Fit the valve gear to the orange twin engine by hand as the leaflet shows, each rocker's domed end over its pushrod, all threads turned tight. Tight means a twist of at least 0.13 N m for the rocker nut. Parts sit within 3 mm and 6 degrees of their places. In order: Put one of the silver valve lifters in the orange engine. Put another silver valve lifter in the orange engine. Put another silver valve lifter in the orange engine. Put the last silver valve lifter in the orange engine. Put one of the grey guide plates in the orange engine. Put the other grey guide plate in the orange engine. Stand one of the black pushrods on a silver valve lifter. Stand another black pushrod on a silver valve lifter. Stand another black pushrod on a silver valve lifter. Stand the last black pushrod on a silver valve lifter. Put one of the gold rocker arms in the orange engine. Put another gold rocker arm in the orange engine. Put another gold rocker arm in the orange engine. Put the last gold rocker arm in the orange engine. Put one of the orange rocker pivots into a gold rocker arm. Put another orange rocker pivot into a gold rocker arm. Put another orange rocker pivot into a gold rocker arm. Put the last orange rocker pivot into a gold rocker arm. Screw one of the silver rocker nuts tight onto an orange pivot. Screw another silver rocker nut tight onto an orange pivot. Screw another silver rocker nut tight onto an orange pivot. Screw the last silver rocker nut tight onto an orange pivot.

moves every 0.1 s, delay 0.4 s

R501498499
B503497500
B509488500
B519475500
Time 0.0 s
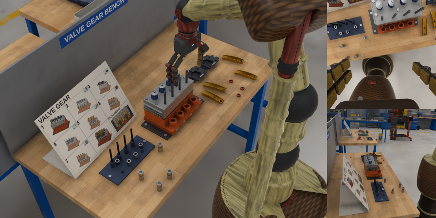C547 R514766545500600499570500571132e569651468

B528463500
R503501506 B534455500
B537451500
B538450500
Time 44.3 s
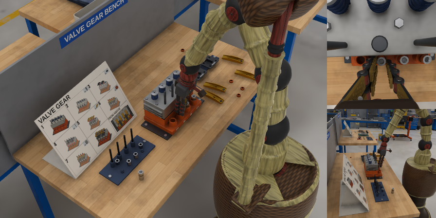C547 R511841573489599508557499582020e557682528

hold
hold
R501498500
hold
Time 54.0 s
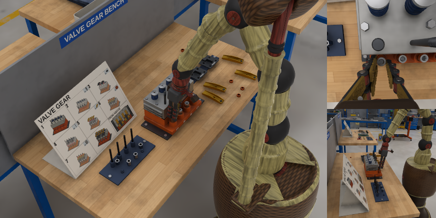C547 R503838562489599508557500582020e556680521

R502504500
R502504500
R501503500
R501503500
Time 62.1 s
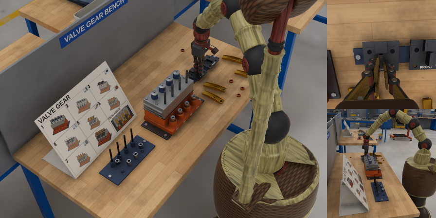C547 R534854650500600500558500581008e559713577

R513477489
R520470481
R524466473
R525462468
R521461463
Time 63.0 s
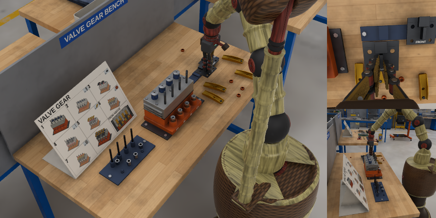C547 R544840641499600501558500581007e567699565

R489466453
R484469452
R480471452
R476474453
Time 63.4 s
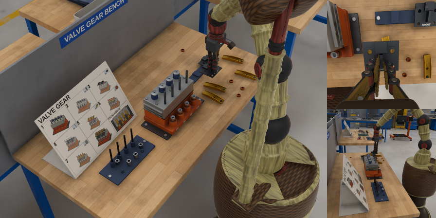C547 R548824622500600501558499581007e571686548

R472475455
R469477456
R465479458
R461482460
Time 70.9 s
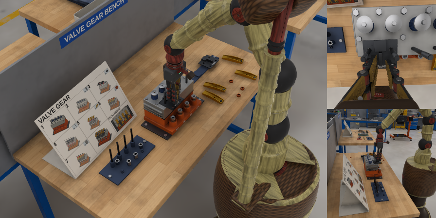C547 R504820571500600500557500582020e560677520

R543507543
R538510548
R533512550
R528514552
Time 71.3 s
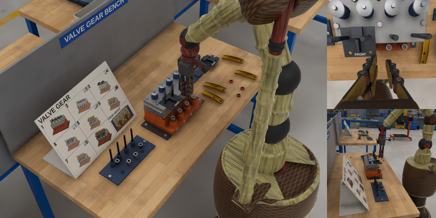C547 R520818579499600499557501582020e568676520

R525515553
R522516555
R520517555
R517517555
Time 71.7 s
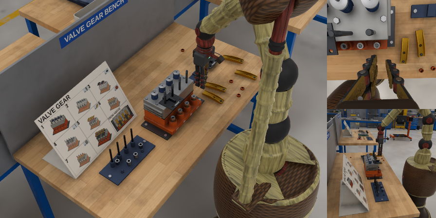C547 R533821595499600499557502582020e569679531

R515517556
R513517556
R512517556
R510518556
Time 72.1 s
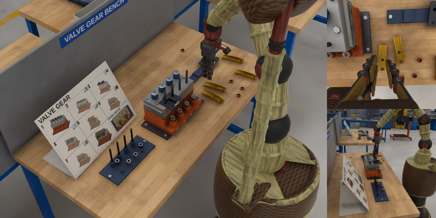C547 R543828619499600498557502582020e569687548

R507517557
R504517556
R502515550
R500513541
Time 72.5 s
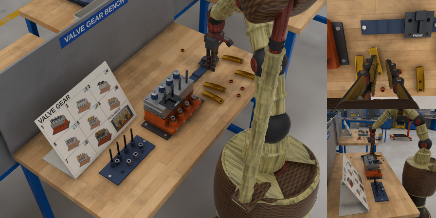C547 R548835639500600498557502582020e569698565

R500509530
R499504518
R499501507502500500500
hold
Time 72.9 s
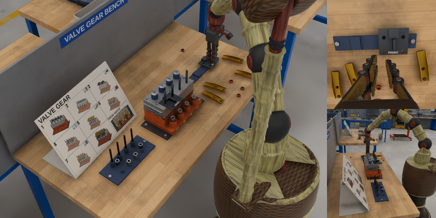C547 R550842662500600498557502582020e569713581

R499498499
hold
hold
hold
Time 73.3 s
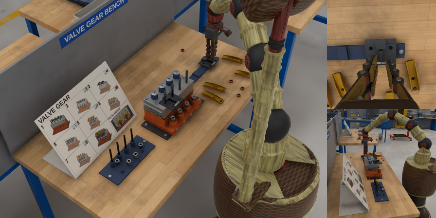C547 R550846673500600499557501582020e569720586

hold
hold
R499497497
hold
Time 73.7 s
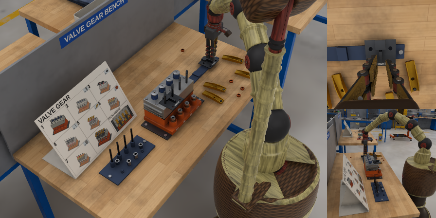C547 R550846673500600500557500582020e569720586

hold
hold
R500503499
R500508499
R500513499
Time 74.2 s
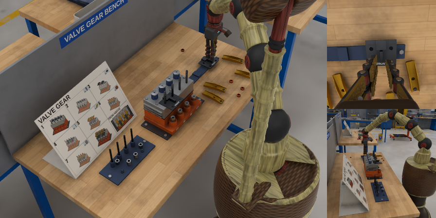C547 R549846673500600500557500582020e568719586

R500513499
R500512498
R500509498
R500505498
hold
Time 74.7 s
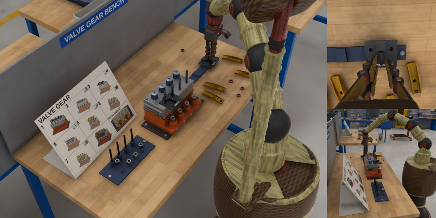C547 R549849673500600500557500582020e568721587

hold
R500497499
hold
R500498499500500500480
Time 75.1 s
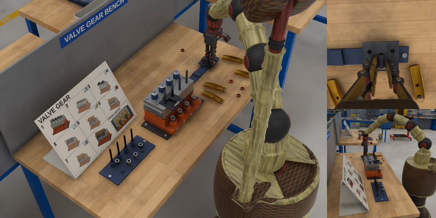C547 R549854673500600500557500582020e568724588

hold
hold
hold
hold
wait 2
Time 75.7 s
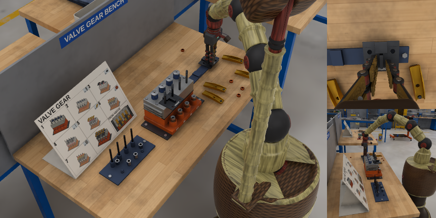C547 R549854673500600500557500582020e568724588

hold
hold
hold
R500497499
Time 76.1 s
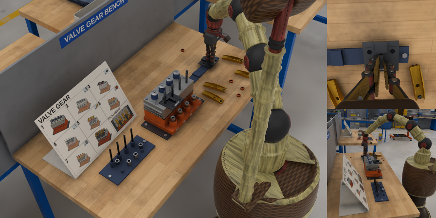C547 R549854673500600500557500582008e568724588

R500495499
R500488496
R500479491
R500468482
R501459474
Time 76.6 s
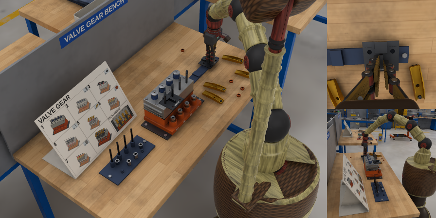C547 R549854673500600500557500582007e568724588

R500452467
R498450463
R495452460
R493454459
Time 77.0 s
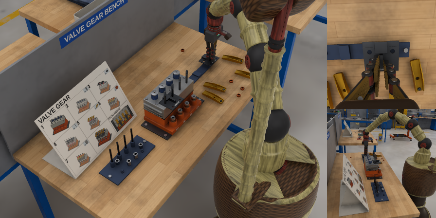C547 R549848670500600500557500582007e568718584

R490456457
R487458454
R483461452
R480466451
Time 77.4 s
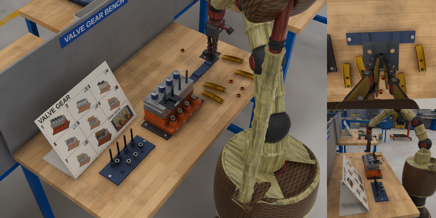C547 R549828654500600501557500582007e570701570

R476471450
R473477449498500500500
R470481449
R468485448
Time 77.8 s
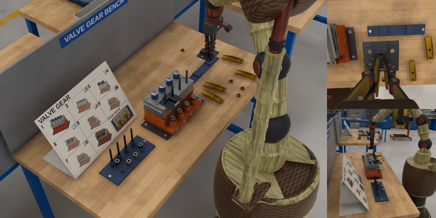C547 R544812636500600501557499582007e570688552

R467488449
R467490450
R471493455
R476497463
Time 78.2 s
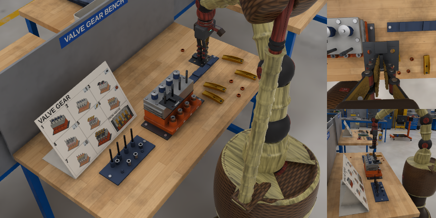C547 R533804616501600500557500582007e570680536

R484500475
R492502487
R498501496
hold
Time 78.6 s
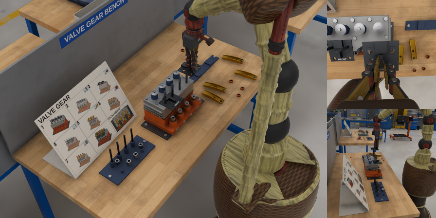C547 R521801597501600500557500582007e570676524

R501498500
hold
hold
hold
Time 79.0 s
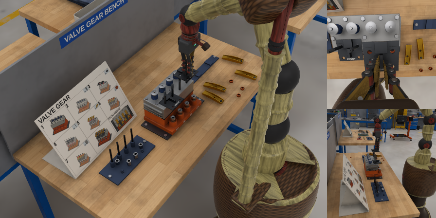C547 R518802592501600499557500582007e569675521

hold
R502498500
R502498501
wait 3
R501498499
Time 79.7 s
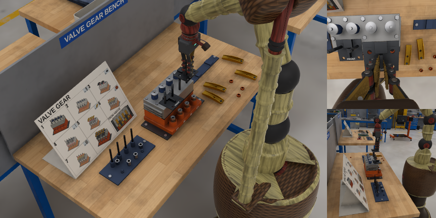C547 R518803592501600499557501582007e569675521

R501500499
R500502498501500500500
R500503499
R500503499
R501503499500500501500
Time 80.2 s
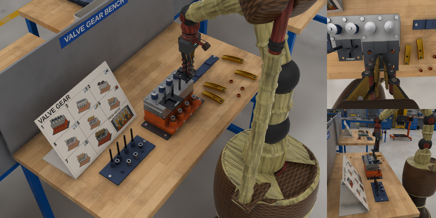C547 R518803593501600499557501582007e569675521

R502503499
R502503499
R501503500
hold
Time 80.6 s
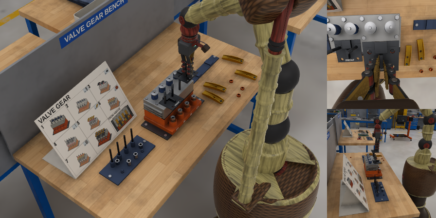C547 R518805592501600500557500582007e568676522

hold
R501497499
hold
hold
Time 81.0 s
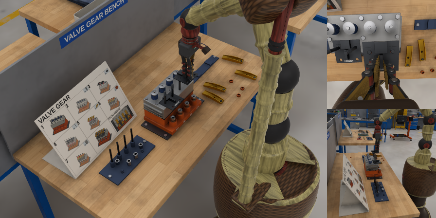C547 R518807593500600500557500582007e568676523

R501503499
R501509499
R501516499
R501519500
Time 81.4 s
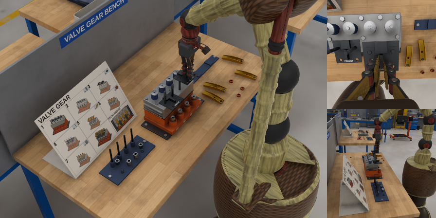C547 R518807592500600500557500582007e568676523

R501521500
R501520500
R501517499
R501514499
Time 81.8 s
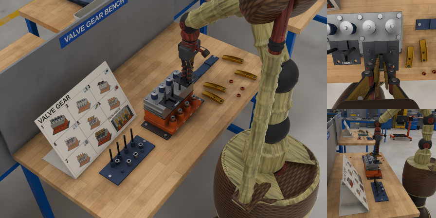C547 R518812592500600500557500582007e567677524

R501509499
R501505499
hold
hold
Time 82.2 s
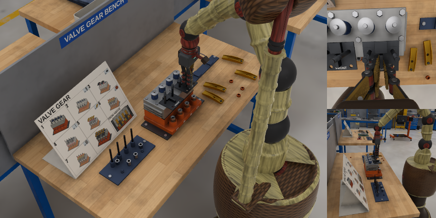C547 R518820592500600499557500582007e564680529

hold
R501499500500500500512
hold
hold
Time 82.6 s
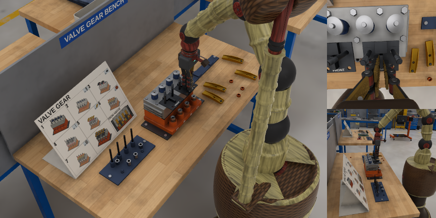C547 R518823592500600500557500582007e563681530

hold
hold
hold
hold
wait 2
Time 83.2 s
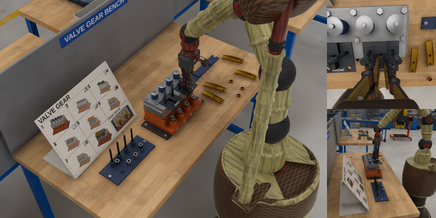C547 R518823592500600500557500582011e563681530

R501497499
R501495499
R501490499
R501487496
R501487486e503492490
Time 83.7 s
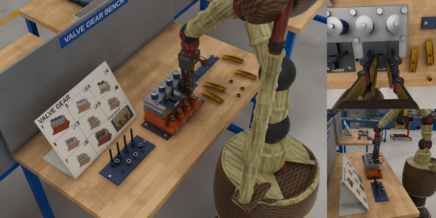C547 R518823592500600500557500582020e563681530

R501490473
R497492460
R491494452
R481495450
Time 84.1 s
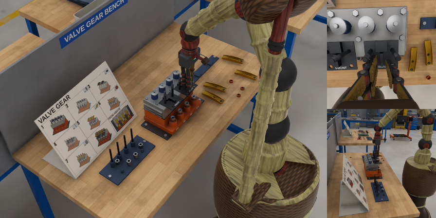C547 R518820591500600500557500582020e564680529

R473497453
R465499458
R459501463
R454502467
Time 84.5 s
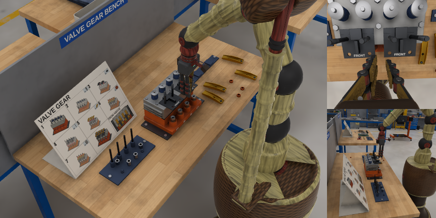C547 R516817575500600500557500582020e567676519

R452503471
R450503475
R449504477
R448504478
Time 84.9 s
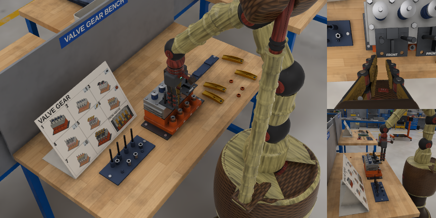C547 R504817560501600501557499582020e564675513

R449505479
R451506480
R455507482
R463508485
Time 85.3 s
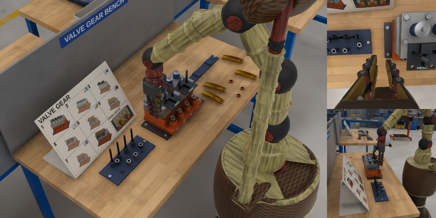C547 R485819549501600501557499582020e553678513

R473509489
R485507494
R494504498
hold
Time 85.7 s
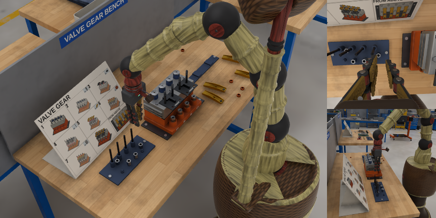C547 R463822540501600500557499582020e540684513

hold
hold
hold
R501505502
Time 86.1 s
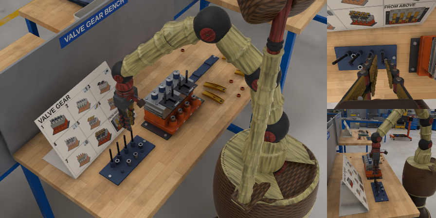C547 R457825538501600500557499582020e533687513

R501511503
R502515503
R501515502
R501513501
R502511500
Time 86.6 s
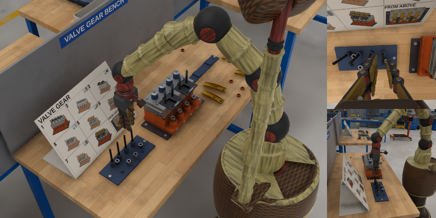C547 R457825538500600500557500582020e533687513

R502506500
hold
hold
hold
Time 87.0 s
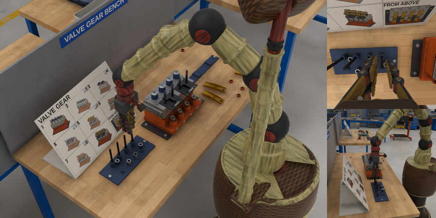C547 R457833539501600500557500582020e529690515

hold
R501498500500500501480
hold
hold
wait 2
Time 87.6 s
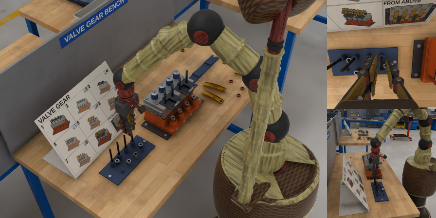C547 R457835539500600500557500582020e529691515

hold
hold
hold
hold
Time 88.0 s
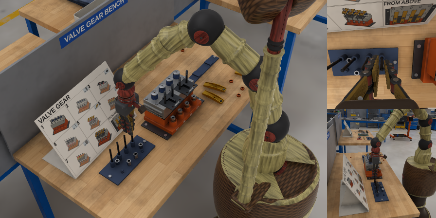C547 R457835539500600500557500582008e529691515

R502496500
R502494500
R501488500
R502483500
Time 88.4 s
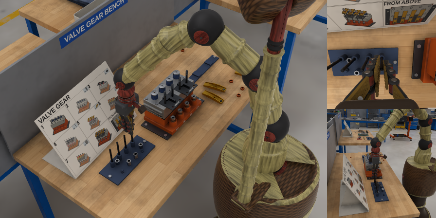C547 R457835539500600500557500582007e529691515

R503478498
R508478496
R518479493
R530481493
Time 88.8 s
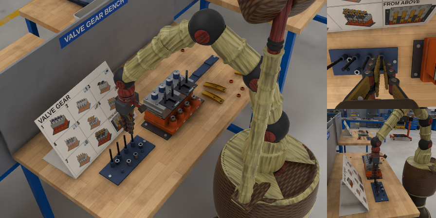C547 R457833539500600500557500582006e530690515

R541481499
R547478508
R549477516
R549477521
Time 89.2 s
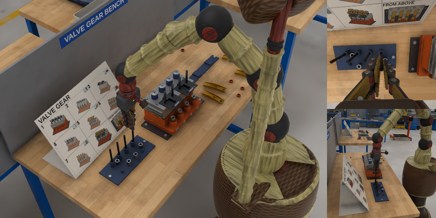C547 R460825537499600500557500582006e536686512

R548477524500500498500
R547477526
R546477528
R545478530
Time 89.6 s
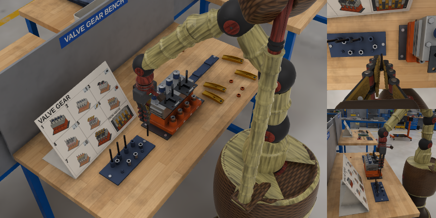C547 R477817540499600500557501582006e552678510

R544479533
R543480535
R540482539
R537483542
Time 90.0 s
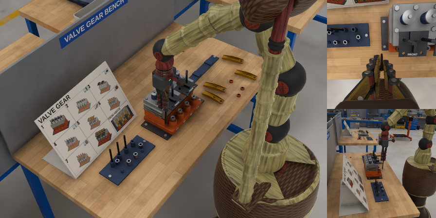C547 R495809550499600499557501582006e567674508

R532487547
R527490550
R520494552
R514497550
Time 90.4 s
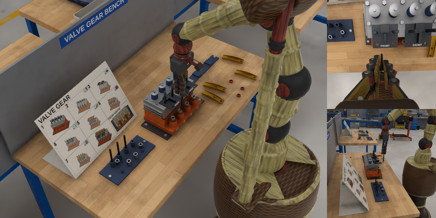C547 R510802562499600499557501582006e576672506

R508500542
R504501532501500499500
R502500519
R501499509
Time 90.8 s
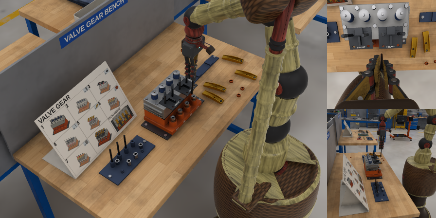C547 R522797583499600499557502582006e575672512

R500498503
hold
hold
hold
